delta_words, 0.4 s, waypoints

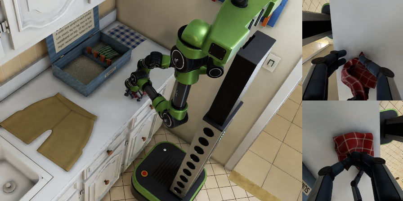R 166 1471 1374, -1 100 -4, 74 -2 -67, 0, tips 0 -6 142, 12 6 144, -12 6 144. L 139 1516 1268, 29 96 5, -82 22 52, 30, tips 0 24 146, 12 -23 147, -12 -23 147. Base. Camera 1539, 12 77 63, 99 -15 0

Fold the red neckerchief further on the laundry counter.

R right 5 away 4 cw 1 open 1t500514492i500489495m500488494 L left 1 up 9 near 2 tipaway 0 open 7t500506500i500498500m500498500 B500500500
